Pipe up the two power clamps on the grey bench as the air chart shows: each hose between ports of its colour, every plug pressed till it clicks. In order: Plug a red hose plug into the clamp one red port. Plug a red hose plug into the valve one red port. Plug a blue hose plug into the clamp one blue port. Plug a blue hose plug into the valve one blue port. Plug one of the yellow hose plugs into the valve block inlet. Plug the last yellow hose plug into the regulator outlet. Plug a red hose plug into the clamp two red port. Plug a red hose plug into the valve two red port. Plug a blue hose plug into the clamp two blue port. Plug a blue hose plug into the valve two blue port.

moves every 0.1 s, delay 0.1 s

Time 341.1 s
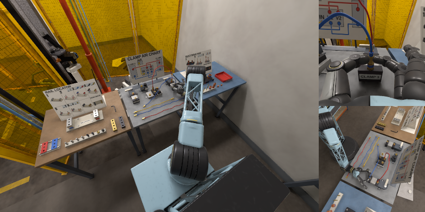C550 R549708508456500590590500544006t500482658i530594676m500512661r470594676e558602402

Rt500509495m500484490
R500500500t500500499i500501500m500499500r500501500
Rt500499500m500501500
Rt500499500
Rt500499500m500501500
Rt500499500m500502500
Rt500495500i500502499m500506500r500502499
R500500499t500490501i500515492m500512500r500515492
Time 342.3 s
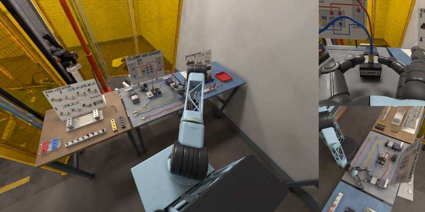C550 R552707502457503590590503542033t500470658i530615664m500526660r470617663e559597401

R496494478485508504500i500509493r500507494
R493494478484509504500
R489493477484509504500
R484492477483508504500r500501499e479456487
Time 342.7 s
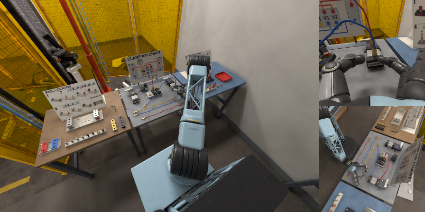C550 R550704492469521593594516528033t500471658i530625657m500527660r470624657e556579396

R479491477483508503500
R476491477483509503500
R474491477484510503500
R471490477484510503500i500500499
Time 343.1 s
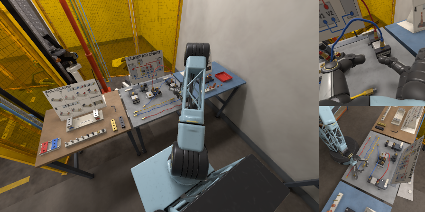C550 R541701482479541589596526511033t500471658i530624657m500527660r470624657e545561390

R467490477483510503500
R465490477483510503500i500501499e464462477
R463490477483510502500e461466477
R461491478483510502500e460469476
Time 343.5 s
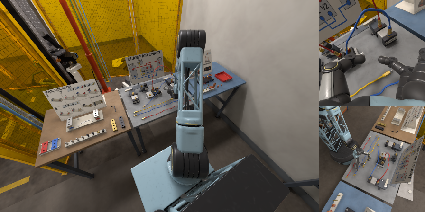C550 R527698472489560579595531490033t500471658i530625656m500527660r470624657e532546380

R459492478484510503500e458474475
R459493479484511503500e456478475
R461494481485510502500
R464495483486509501500
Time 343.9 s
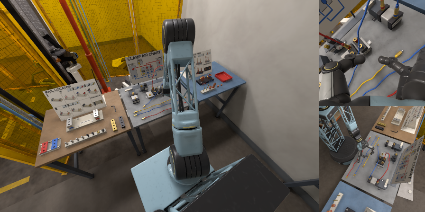C550 R511695462497576565590530469033t500471658i530625657m500527660r470624657e515536370

R466497485487509501500
R467498487488509502500
R468499487489508502500
R469500488489508502500
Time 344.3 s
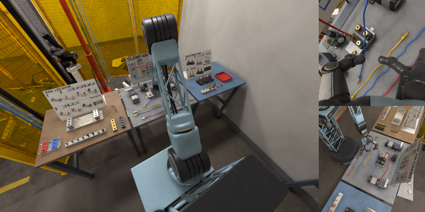C550 R498694456502586551584526453033t500471658i530625657m500527660r470624657e498534363

R470502487488508501500
R469503488488509501500
R466505487487510502500
R464507486487511503500
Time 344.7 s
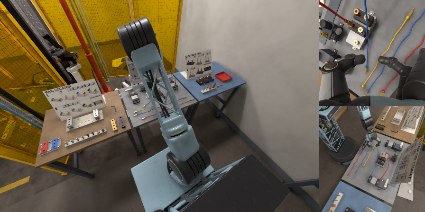C550 R485696449505594535576519438033t500471658i530625657m500527660r470624657e478538356

R465511486486512502500
R468514488486512502500
R471518490486512503500
R475521491486512504500
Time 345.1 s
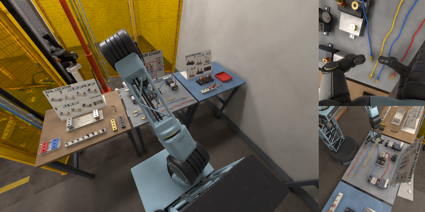C550 R471702443506599514563507423033t500471658i530625657m500527660r470624657e465547355

R479525492486512504500
R483526493487512503500
R491518496492507502500
R498507499497502502500
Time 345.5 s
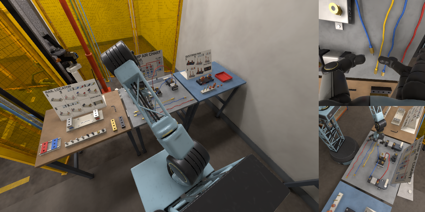C550 R463711440503600496550495413033t500471658i530625657m500527660r470624657e461558361

hold
hold
R500508500500492500500
R501514499500484500500
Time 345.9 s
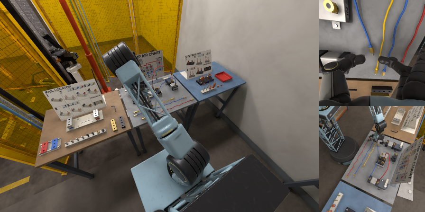C550 R463712440502600496553496416033t500471658i530625657m500527660r470624657e462558363

R502517499500481500500
R502517499500481500500
R501517498500480500500
R501517499501482500500
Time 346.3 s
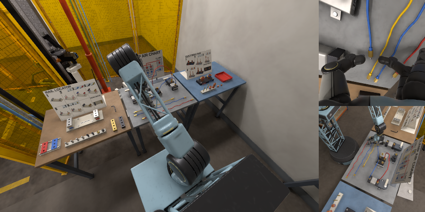C550 R464719439503600496573495432033t500471658i530625657m500527660r470624657e464561366

R501516499501489500500
R500516499500496500500
R501514499500499500500
R501510500
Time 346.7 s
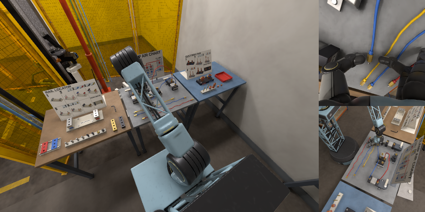C550 R464726439504600497582495443033t500471658i530625657m500527660r470624657e465564369

R500505500
hold
hold
hold
Rt500503500m500497500
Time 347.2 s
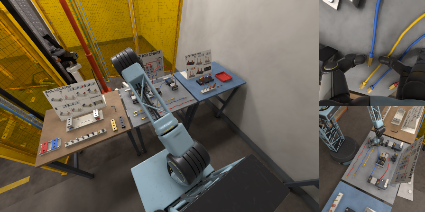C550 R464728439503600497582496443032t500471658i530625657m500527660r470624657e464566371

Rt500505500m500495500
hold
Rt500504500m500495500
Rt500503500m500495500
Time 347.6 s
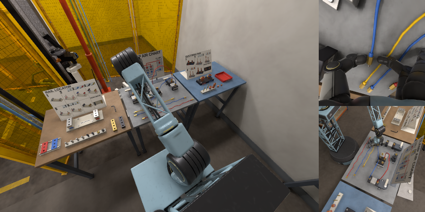C550 R464728439503600497582496443023t500476658i530625657m500522660r470624657e464566370

Rt500503500m500495500
Rt500503500m500495500
Rt500504499m500495500
Rm500495500
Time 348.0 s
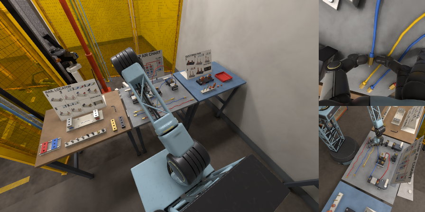C550 R464728439503600497582496443014t500479658i530625657m500516660r470624657e464566370

Rt500501500m500499500
Rt500502499i500498502m500496498r500498502
Ri500495504m500496497r500496504
R500496500t500503498m500494497r500495504
R500489500i500496503m500495498r500495504
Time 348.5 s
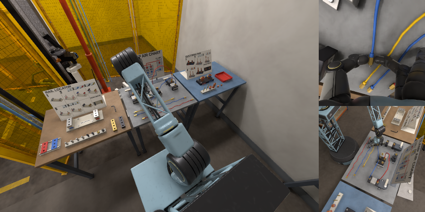C550 R464727439503600497582496443010t500480657i530620660m500513659r470621660e465566370

R500484500i500497502r500498502
R501482500t500503499i500497502m500496499r500498502
R501486500t500504499i500497503m500495498r500497502
R500493500t500505498i500498502m500494497r500499500
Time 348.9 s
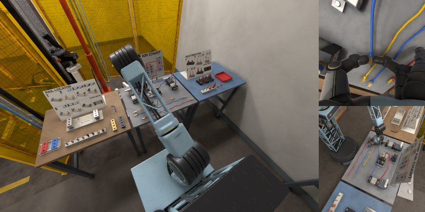C550 R464721439503600498582496443008t500481657i530617663m500512659r470618663e465562368

Rt500505498i500497502m500493497r500499500
Rt500506498i500497502m500492496r500498502
Rt500506497i500498502m500491495r500496503
R501496500503498500500t500507497i500498501m500489495
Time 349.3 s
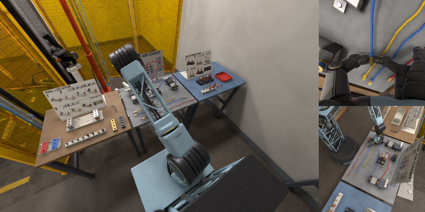C550 R464720439503600497582496443008t500482658i530614665m500513660r470616664e465561367

R501491500510493500500
R502486500515490500500t500508496m500488493r500498501
R504485501516489500500i500499501m500487493r500498501
R507485505516490500500
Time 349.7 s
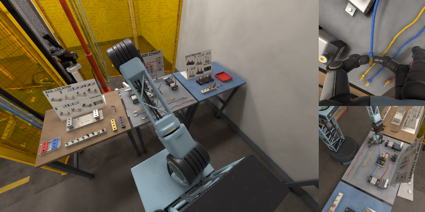C550 R465716440502599513588504452007t500482658i530612666m500512660r470612667e466555364

R510486508516490500500t500509495i500497502m500486491r500498501
R512486510517490500500
R514487512517491501500t500510495i500497502m500484491r500498502
R516488514516491501500
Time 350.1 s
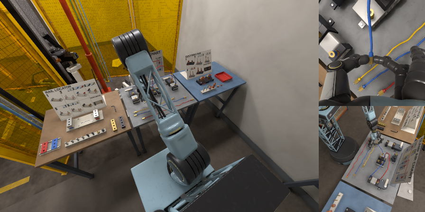C550 R470710445498592539594515470007t500482658i530609669m500512660r470609668e479544363

R517489516517491500500t500511494i500498501m500483489r500498502
R517490517517491500500
R517490517517491501500t500512493i500498501m500482488r500498501
R518490519517492501500e533504518
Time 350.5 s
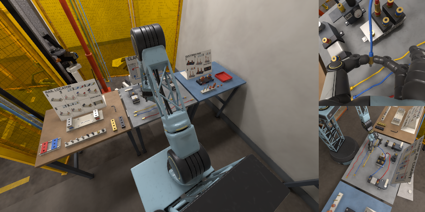C550 R477705452491580559597520488007t500482658i530607670m500512660r470607670e495542369

R517492519518492501500i500498502m500480487r500498501e526509518
R515494519518492501500t500513492i500497502m500479486r500497501e522514519
R515495519518492501500
R515496519518492501500t500514492i500497501m500478485r500497501
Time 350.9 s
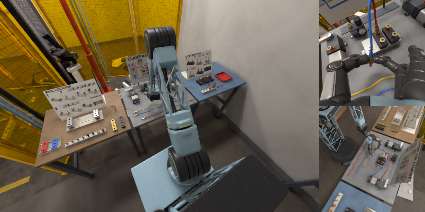C550 R483701461483562576598521505007t500482658i530604672m500512660r470604672e504547377

R513497518518492501500
R511498518518492500500t500514491i500498501m500477484r500498501
R511499517518492500500
R509500517518493500500t500515491i500498501m500476483r500498502
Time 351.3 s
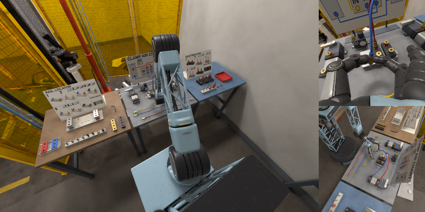C550 R487699469473541587596518522007t500482658i530602673m500512660r470602672e509557385

R507501516519493500500
R505502516519493500500t500516490i500497501m500474482r500497502e500538521
R504503515518493499500e500541520
R501504513518493499500t500517489i500498501m500473480r500497501e501542519
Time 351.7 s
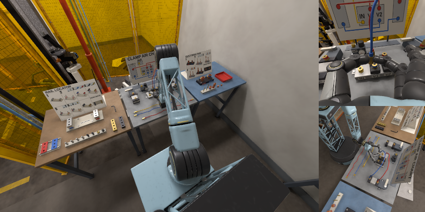C550 R489698475465521591594511534007t500482658i530599674m500512660r470600674e510568392

R501505512519493499500e501544518
R500504509515494500500t500518488i500498501m500472479r500498501
hold
R500501501502499500500i500497502r500498501
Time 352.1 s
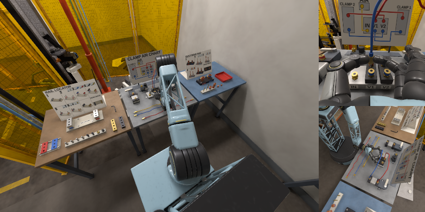C550 R489699479457500590590501543007t500482658i530597675m500512660r470597675e510584398

hold
hold
hold
hold
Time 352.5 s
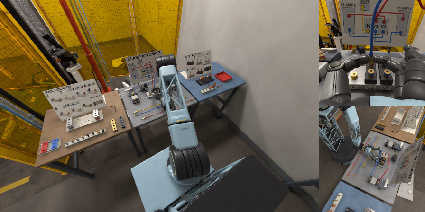C550 R489699480456500590590500544007t500482658i530595676m500512660r470596676e510585399

R502506500
R503512501
R503512501
R501508501
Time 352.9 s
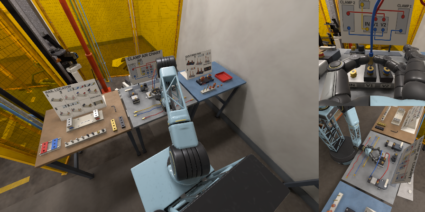C550 R490703480456500590590500544007t500482658i530595676m500512660r470596676e511587400

R500507500
R500507500
R500506500
R500507500
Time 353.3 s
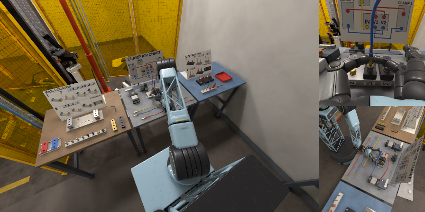C550 R490706480456500590590500544006t500482658i530595676m500512660r470596676e511591401

R500508500
R500508500
R501510500
R501512500
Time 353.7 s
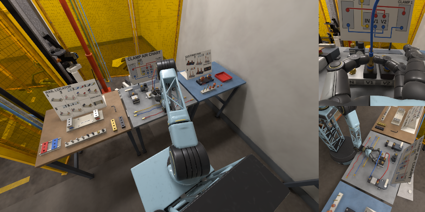C550 R490707480456500590590500544006t500482658i530595676m500512660r470596676e511593402

hold
hold
R500509500
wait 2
R501504500
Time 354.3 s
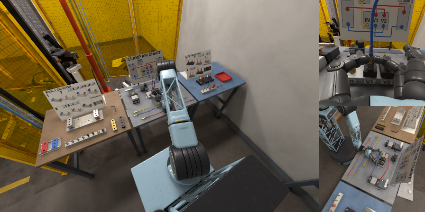C550 R490708481456500590590500544006t500482658i530595676m500512660r470596676e511594402

R501499500
R501498500
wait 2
R501499500t500510494m500485491
Rt500500501m500499500
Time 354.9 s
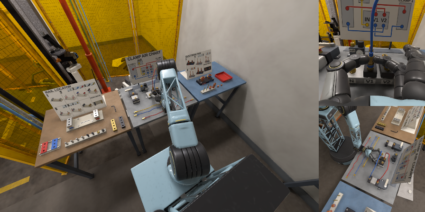C550 R490708480456500590590500544006t500482658i530595676m500512660r470596676e512593401

R501500500t500499500m500501500
R500500501
Rt500499500m500501500
Rt500499500m500502500
Rt500495500i500502499m500506500r500502499
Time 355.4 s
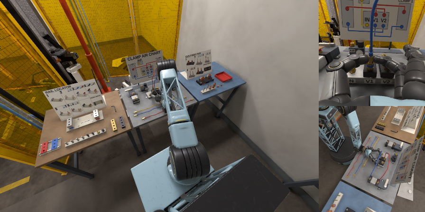C550 R490708480457500590590500543009t500480658i530595676m500513660r470596676e512593401

R501500499t500491500i500516492m500510500r500515492
R505498490t500487499i500520488m500511500r500517491e498498499
R508496480500501500500t500492500i500520487m500509500r500516490
R506495476496505500500t500498500i500514489r500514489
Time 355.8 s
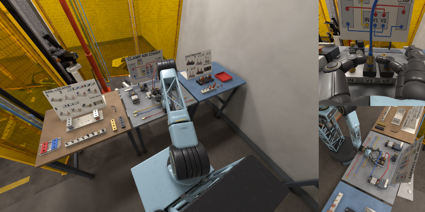C550 R491707477457500590590500543029t500471658i530611668m500523660r470610669e511591401

R502496476491510501500i500510492r500512490
R495496474488513502500t500502500i500506495r500509493
R488497472487514502500r500505496
R483497472487513502500
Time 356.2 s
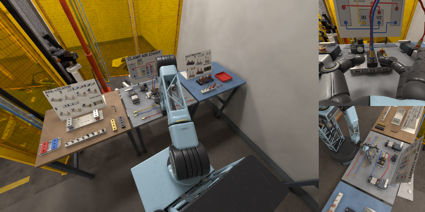C550 R492706466470512595595507529033t500471658i530624658m500527660r470624658e509580397

R479498471487513502500i500500499e482470484
R475498470486513503500e479471482
R472498470486513503500i500501499
R470499471486513504500i500503497
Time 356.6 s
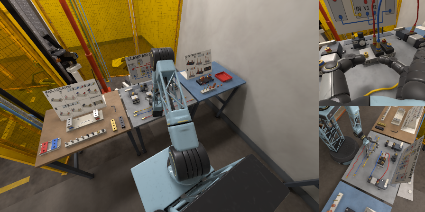C550 R483705454487529595599514509032t500471658i530621661m500527660r470624657e502568390

R468500472486513504500i500503497
R467500473485512504500i500505496
R467500475485512504500
R469500477485511505500i500505496
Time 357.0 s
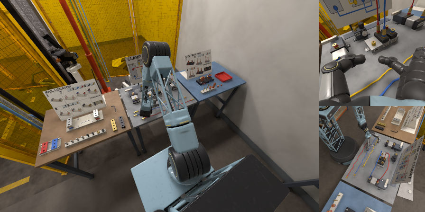C550 R471705442502548588597519487032t500471658i530621660m500527660r470624657e495559382

R470501478485511505500
R471501481484511505500
R472502483484511505500
R475502485484510506500
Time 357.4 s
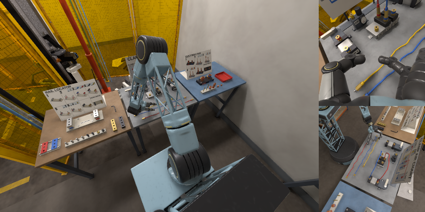C550 R459706433511566575592521467032t500471658i530625657m500527660r470624657e492552377

R477503486484510506500
R480503488484510506500
R481503490484510506500
R484503492484510506500
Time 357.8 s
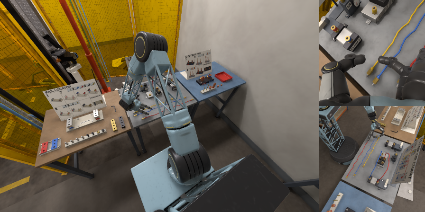C550 R450708426515581556584519449032t500471658i530625657m500527660r470624657e493550376

R486504494484509506500
R488505495484509506500
R490505496484509505500
R492505497484509505500
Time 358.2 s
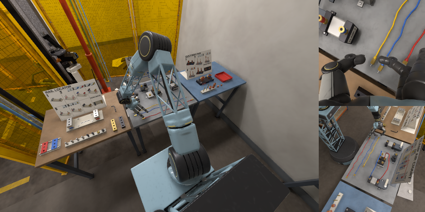C550 R444710423515593534574512434032t500471658i530625657m500527660r470624657e499553380

R494506499484509506500
R496506500484509506500
R498506501484509506500
R499507501484509506500
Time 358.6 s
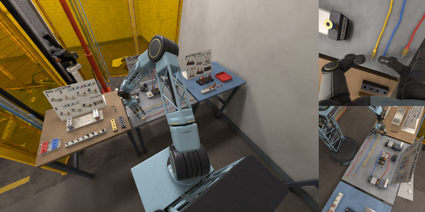C550 R441712421512598514565503424032t500471658i530625657m500527660r470624657e507559386

R500507502485508505500
R501504502490505503500
hold
R500500500
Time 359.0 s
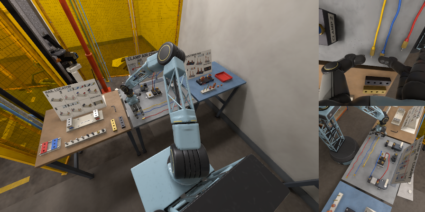C550 R441715421506600492556490418032t500471658i530625657m500527660r470624657e518570394

hold
hold
hold
R500514500500501501500
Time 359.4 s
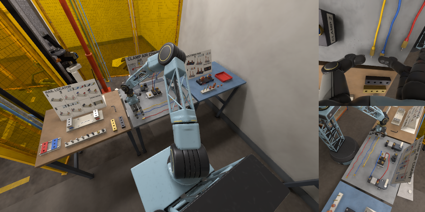C550 R441715421506600492557491418032t500471658i530625657m500527660r470624657e518570394

R500528500
R501528500
R500518499
R500511499
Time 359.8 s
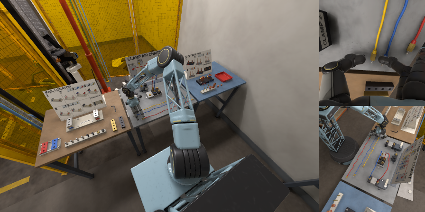C550 R441724421505600492556491418032t500471658i530625657m500527660r470624657e516577396

R500508500
hold
hold
hold
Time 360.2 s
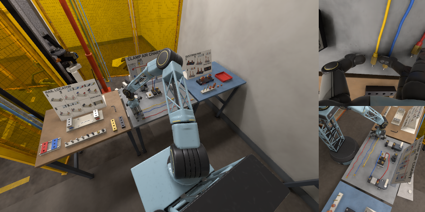C550 R441727421505600492556491418032t500471658i530625657m500527660r470624657e516578397

Rt500503500m500496500
Rt500505500m500495500
Rm500495500
Rt500504500m500495500
